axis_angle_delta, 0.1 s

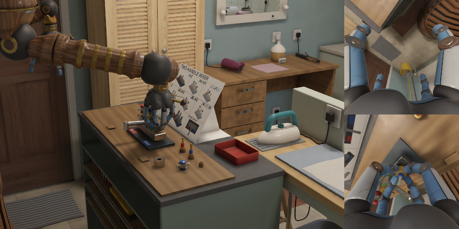R 660 -26 105, -1 19 -98, -100 6 2, 27, tips 0 -24 179, 22 0 177, -1 22 178, -25 0 179. L 342 487 283, 0 0 -100, 0 -100 0, 195, tips 0 110 179, 110 0 179, 0 -110 179, -110 0 179. Base. Camera -132 -1830 884, 40 85 -35, 90 -43 -1

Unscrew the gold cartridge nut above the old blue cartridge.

right position: 0.1 -0.1 -0.2; rotation: 0.01 -0.20 0.98 22.2; gripper: 1.2; thumb: 0.0 0.9 -0.4; index: -1.1 -0.1 -0.4; middle: 0.4 -1.6 -0.8; ring: 1.5 0.1 -0.8
left position: 0.0 0.0 0.0; rotation: -0.67 0.74 -0.09 0.1
base: 0.0 0.0 0.0
